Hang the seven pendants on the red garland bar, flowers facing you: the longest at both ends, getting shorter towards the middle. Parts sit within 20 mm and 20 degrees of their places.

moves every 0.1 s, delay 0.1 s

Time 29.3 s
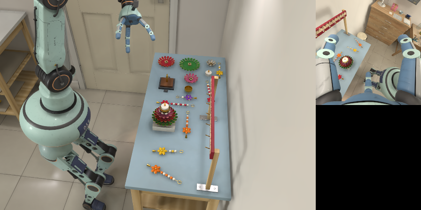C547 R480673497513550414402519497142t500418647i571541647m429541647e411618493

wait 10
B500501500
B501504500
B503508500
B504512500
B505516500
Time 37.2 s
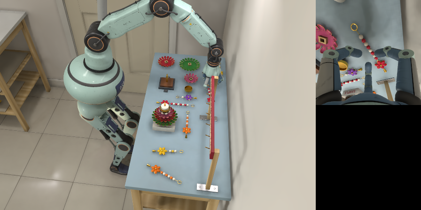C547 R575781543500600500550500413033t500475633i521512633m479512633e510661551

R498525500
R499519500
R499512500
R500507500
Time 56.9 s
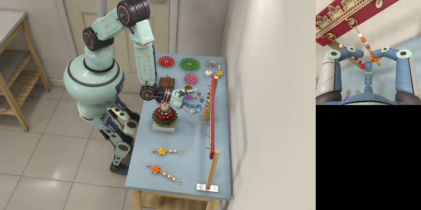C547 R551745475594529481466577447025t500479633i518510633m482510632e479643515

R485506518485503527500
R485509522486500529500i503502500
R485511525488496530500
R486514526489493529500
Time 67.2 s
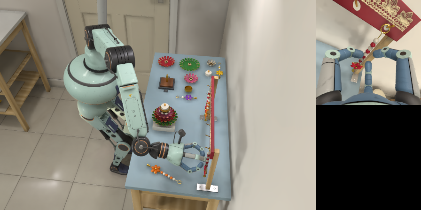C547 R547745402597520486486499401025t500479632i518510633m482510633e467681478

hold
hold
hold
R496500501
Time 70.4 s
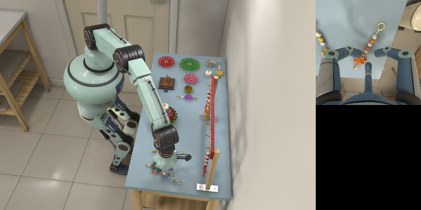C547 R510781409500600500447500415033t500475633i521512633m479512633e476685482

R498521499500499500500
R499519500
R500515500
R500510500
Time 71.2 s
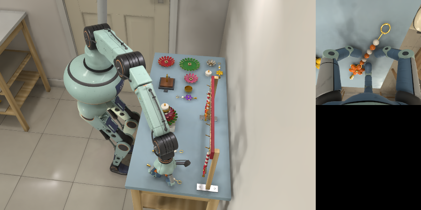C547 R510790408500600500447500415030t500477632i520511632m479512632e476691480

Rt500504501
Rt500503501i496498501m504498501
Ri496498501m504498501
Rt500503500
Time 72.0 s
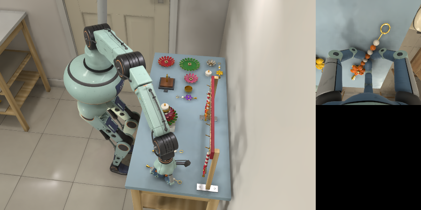C547 R510790408500600500447500415014t500483632i511507632m488508632e476691480

R499505501t500499501i501500501m499500501
Rt500502499i499499499m501499499
Rt500503499i498498498m503498498
hold
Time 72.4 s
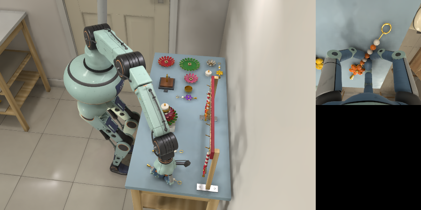C547 R509790408500600500447500415012t500483631i510506631m489507631e476691480

hold
Rm501499500
R500499500
R500494500499500500500
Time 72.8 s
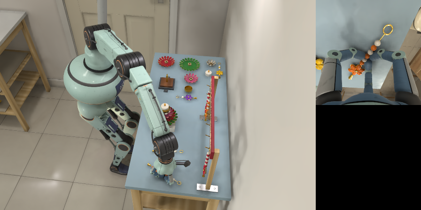C547 R510790408500600500447500415010t500483631i509506630m490506630e476691480

R501487501496500501500t500503499m502498499
R502480502493501502500
R503477503486501502500
R504475504479501501500i498497500m501498500
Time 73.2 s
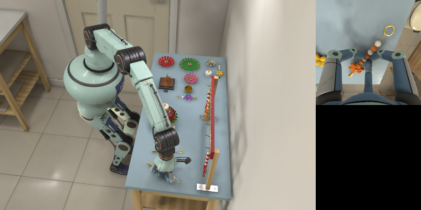C547 R510784408498600492447492416010t500483631i509506631m490506631e478679485

R505473505476499498500
R504475505476497493500
R504477505477494488500
R505478505481492485500
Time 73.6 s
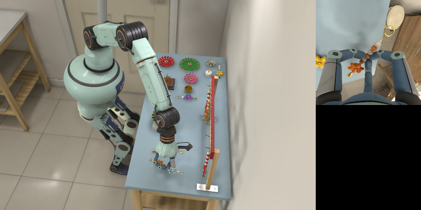C547 R512772410505590457447466422009t500483632i509506632m490506631e477658497

R508479506485491481500
R510481506489490478500
R511481505492489476500t500504499i499496498
R514481506496487475500
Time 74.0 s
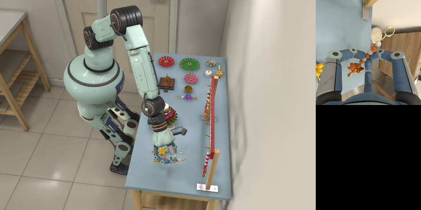C547 R517762412537573443448465422009t500483632i509506632m490505631e472650500

R518479505498485473500
R521480504500484473500
R523479502502483474500
R525478501503482476500
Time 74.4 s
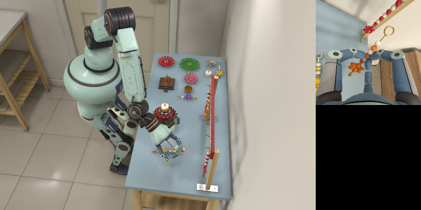C547 R528751415577547457458486410009t500483633i509505632m490505631e466653494

R528478501502480478500
R527479500501480481500
R521484500500484486500
R514490500499489491500
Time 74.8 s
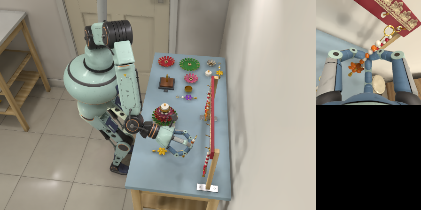C547 R539742417595524482482496402009t500483633i509505632m490505631e466663486

R507495499499495495500
R502498499
hold
hold
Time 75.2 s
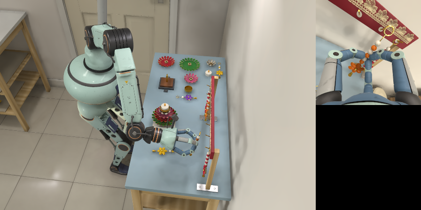C547 R541740417597520486487496401009t500483633i509505632m490505631e466666485

R504501499
R509501500t500504497m500499500
R512502500
R513504499
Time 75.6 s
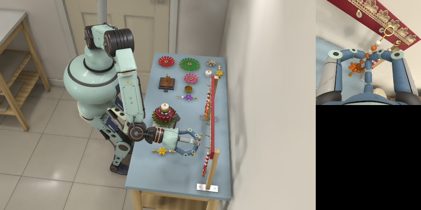C547 R545741417597520486487496401009t500484632i509505632m490506632e467667485

R511506499
R509506499
R507505499
R505504500
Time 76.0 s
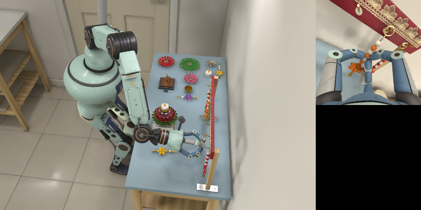C547 R549744416597520486487496401009t500484632i509505632m490506632e470670485

hold
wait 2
Rt500502499i500498499
Rt500500501i499500500m501500500
Rt500498500i502501500m498501500
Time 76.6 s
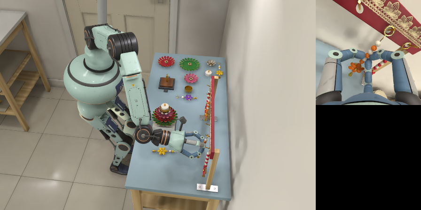C547 R549744416597520486487496401009t500483632i509506632m490506632e470670485

Rt500496499i504502500m496502500
Rt500494499i509504500m492504500
hold
Rt500500501
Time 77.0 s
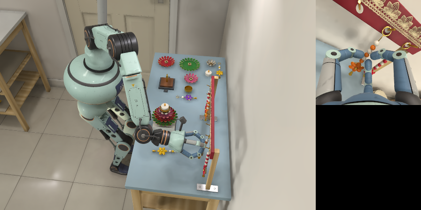C547 R549744416597520486487496401023t500477632i516509632m484509632e470670485

Ri502501501m498501501
Rt500502500
hold
hold
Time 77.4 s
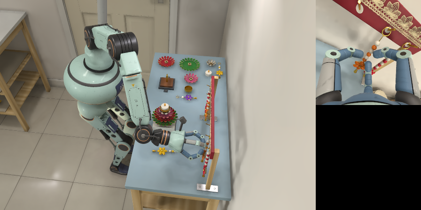C547 R549744416597520486486496401025t500479633i518510633m482510633e470670485

hold
hold
hold
hold
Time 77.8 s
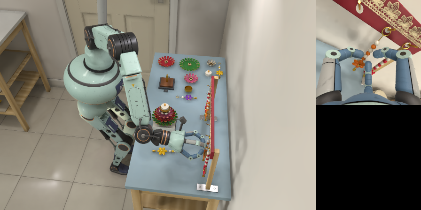C547 R549744416597520486487496401025t500479632i518510633m482510633e470670485

hold
hold
hold
hold
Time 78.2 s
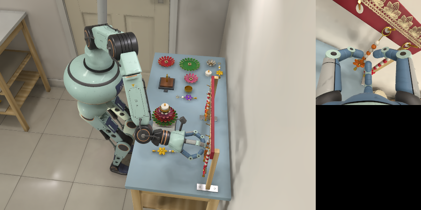C547 R549744416597520486487496401025t500479632i518510633m482510633e470670485

hold
hold
hold
R497501501
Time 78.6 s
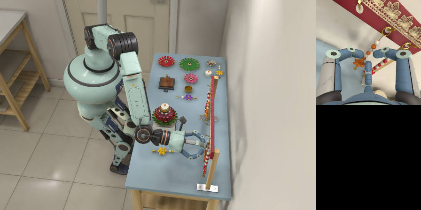C547 R549744416597520486487496401025t500479632i518510633m482510633e470670485

R492501502500501501500
R486502504498504504500
R481503507497509508500
R477505510495514514500
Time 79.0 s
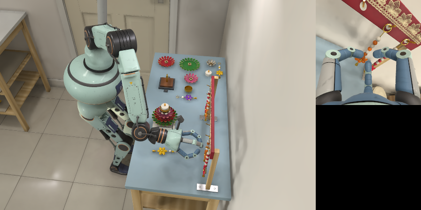C547 R542745418593527475477491403025t500479632i518510633m482510633e469664487

R476508512492516520500t500494500i505503500m495503500
R476511514492515525500t500489501i510506500m490506500
R476513515493514528500i509505500
R476515516494512530500t500494500
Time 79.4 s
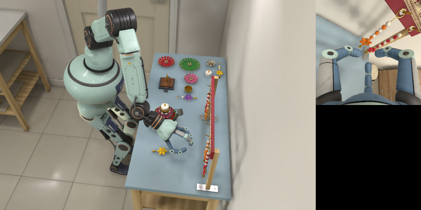C547 R531751424570554453464469412044t500469633i526515633m474515633e470648501

R476517515496510531500
R477519515499508531500
R479520514503505530500
R480522515508503529500
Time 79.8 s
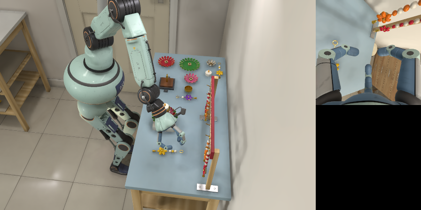C547 R520760430535578448473455415047t500468633i527516633m472516633e473643510

R481523515512501527500
R483523514516500524500
R486523513519498520500
R488523512522496515500
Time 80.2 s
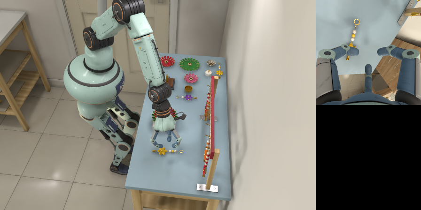C547 R512770436509594466486468406047t500468633i527516633m472516633e477647508

R488523510524495510500
R490520508522494506500
R493513505516495502500
R496507503509498501500
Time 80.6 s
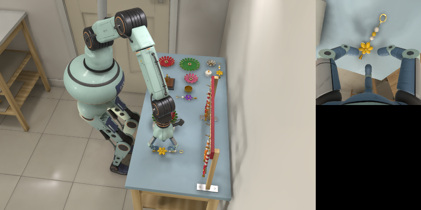C547 R508778441501600497496497400047t500468633i527516633m472516633e478656499

hold
R500500500501500500500
R500500500
hold
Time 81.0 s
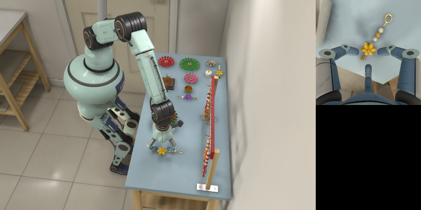C547 R507779441500600500496500400047t500468633i527516633m472516633e478657498

R499506500
R499514499500499500500
R500521499
R500525499500499500500
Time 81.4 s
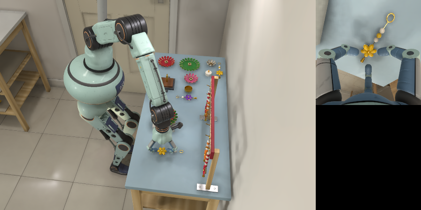C547 R507786441500600501497501400047t500468633i527516633m472516633e479661496

R500520499
R499514500
R500506500
Rt500501500i499500501m501500501
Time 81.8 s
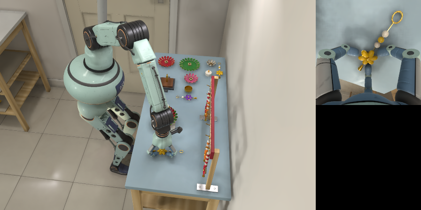C547 R507790440500600500498500400047t500468632i527515632m472516632e480664494

Rt500504500i496498501m504498501
hold
Ri496498501
R499505501t500506501i496498501m504498501
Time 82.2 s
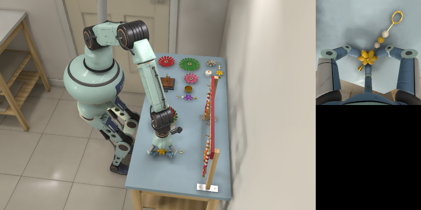C547 R507790440500600500498500400040t500472632i524514632m476514632e480664494

hold
Rt500499501i501500501m499500501
Rt500500499i498498499m502499499
Rt500501498i496497498m503497498
Rt500502499i496498499
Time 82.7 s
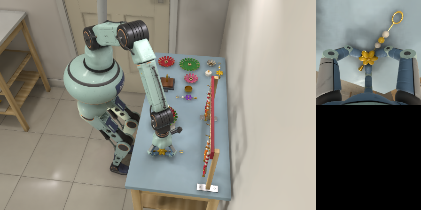C547 R507790440500600500498500400037t500473632i523513631m477513631e480664494

hold
Rm503498500
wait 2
R500501501
R500497501
R501490501497500500500
R502481500493501499500
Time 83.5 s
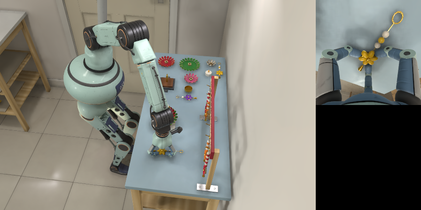C547 R507789441500600500498500400036t500473632i522513632m477513632e480662496

R503475499487504498500m504498498
R504472497480506495500
R506474498480505492500
R506480498484504490500
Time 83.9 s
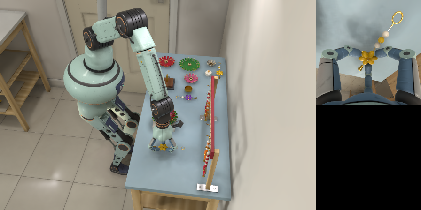C547 R509778439505597477491477403036t500473632i522513632m477513632e478650505

R504485497486503489500
R504486496488502488500
R508484497489502482500
R510482496490502475500
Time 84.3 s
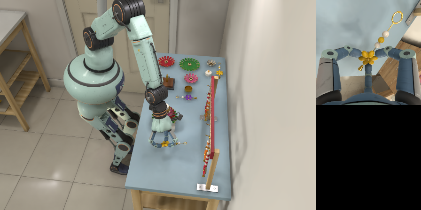C547 R512770437520588457481460410036t500473632i522513632m477513632e475644510

R513480496494500470500
R516481496498498468500
R520482494502496467500
R523482493505493467500
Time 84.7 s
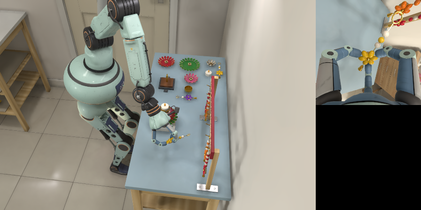C547 R520761436556567451465466413036t500473632i522513632m477513632e470644506

R527480493506490469500
R529480492507488471500
R531480491506486473500
R531481491505484476500
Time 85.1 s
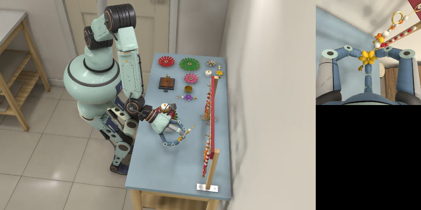C547 R533752434587539468469491405036t500473632i522513632m477513632e468654495

R524485493502486483500t500502500i496497498
R516491495500491490500
R509495497500496495500
R503499499500498498500
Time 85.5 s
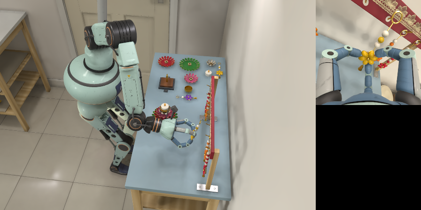C547 R542745432597520485485499401036t500473632i522512632m477513632e469661489

hold
R500500499
hold
hold
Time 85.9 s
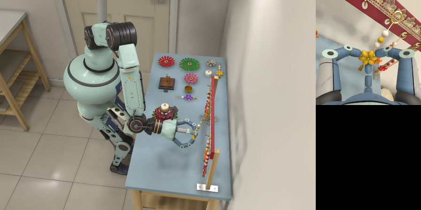C547 R542745432597519487486499401036t500473633i522512632m477513632e469662489

hold
R501500499
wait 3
R503501499
R506502498
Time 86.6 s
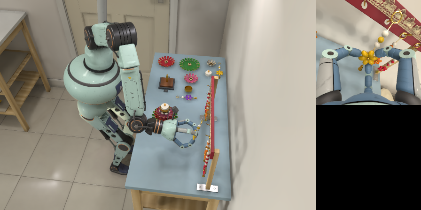C547 R543745432597519486486499401036t500473633i522512632m477513632e469662489

R508503498
R510504499
R510506499
R508506499
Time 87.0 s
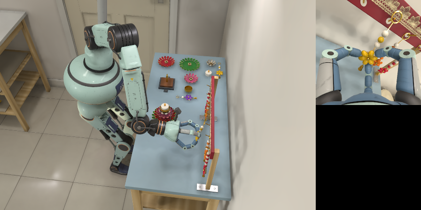C547 R547747431597519487486499401036t500473633i522512632m477513632e472665489

R506505499
R504503499
R502502500
hold
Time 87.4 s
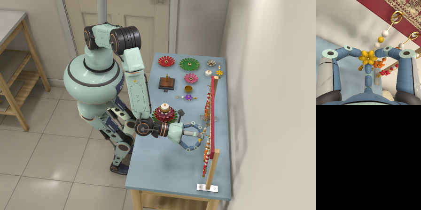C547 R549749431597519487486499401036t500473633i522512632m477513632e473667488

hold
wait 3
R499500500
hold
hold
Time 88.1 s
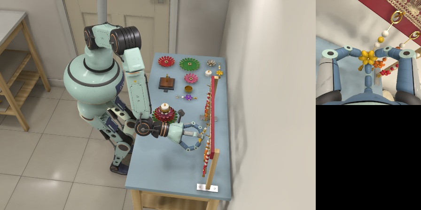C547 R549749431597519486486499401036t500473633i522512632m477513632e473666488

hold
Rt500502499i498499499m501499499
Rt500500499i499500500m501500500
Rt500498500i502501500m498501500
Rt500495500i504502500m497502500
Rt500495501i504502500m496502501
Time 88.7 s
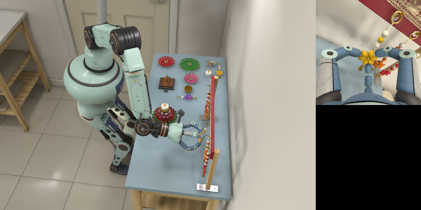C547 R549749431597519486486499401039t500472632i523513632m476514632e473666488

hold
Ri503502501m498501501
hold
Rm499501500
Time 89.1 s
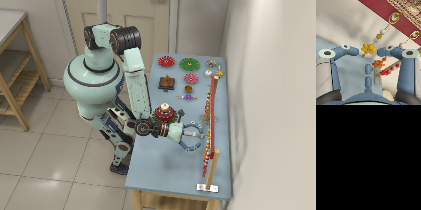C547 R549749431597519486486499401047t500467633i527515633m473515633e473666488

hold
hold
hold
hold
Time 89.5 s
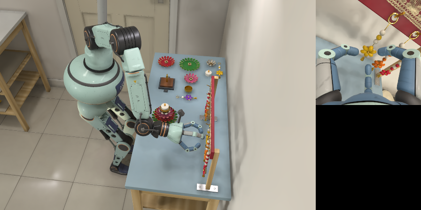C547 R549749431597519486486499401048t500467633i528516633m472516633e473666488

hold
hold
hold
hold
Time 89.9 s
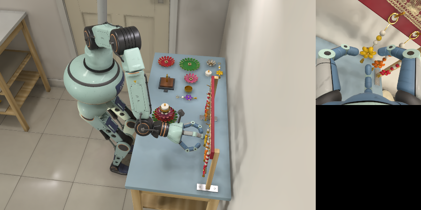C547 R549749431597519486486499401048t500467633i528516633m472516633e473666488

hold
hold
hold
hold
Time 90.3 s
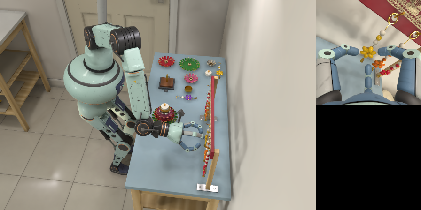C547 R549749431597519486486499401048t500467633i528516633m472516633e473666488

hold
R496500501
R492500504
R487500512499501504500
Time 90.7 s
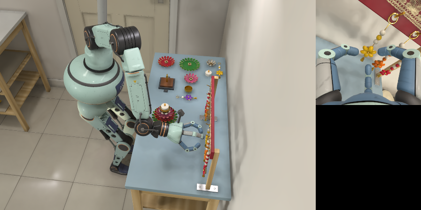C547 R548749431597519486486499401048t500467633i528516633m472516633e472666488

R483500522498502508500
R484499536496503512500
R488500547495503516500
R493500553493500518500
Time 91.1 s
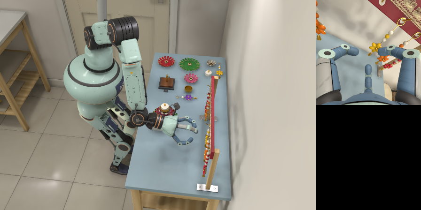C547 R541749443593531481483493402048t500467633i528516633m472516633e471651499

R498500556492498519500
R503501556492496518500
R507501557491493518500
R511501555491491517500
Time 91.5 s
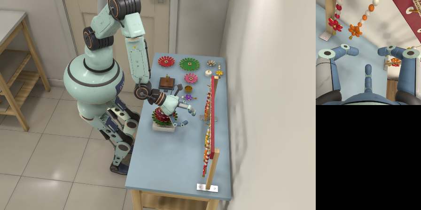C547 R541750468582553479490477403048t500467633i528516633m472516633e473637518

R513501554491490516500
R515502554492489516500
R516502554492488515500
R518503553492487514500
